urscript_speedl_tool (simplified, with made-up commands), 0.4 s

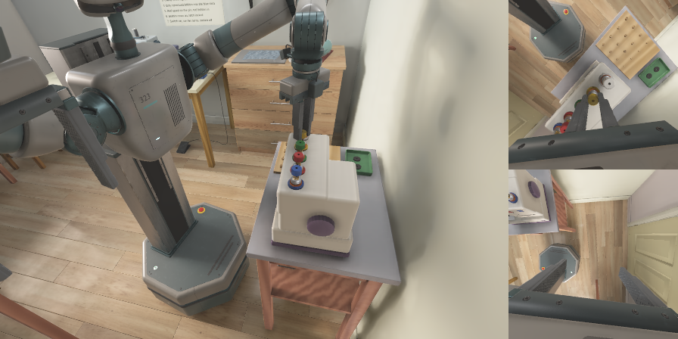R -249 222 186, 0 100 0, -44 0 -90, 128. L 108 395 596, 0 100 0, 79 0 61, 24. Base. Camera 693, -5 66 75, 100 7 0

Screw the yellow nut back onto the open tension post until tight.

right: speedl(in_tool([0.000, 0.000, 0.000, 0.00, 0.00, 0.00]), a=5)
right: rq_move(0)
left: speedl(in_tool([0.000, 0.000, 0.000, 0.02, 0.02, 1.96]), a=5)
left: rq_move(217)
set_base([0.000, 0.000, 0.000])
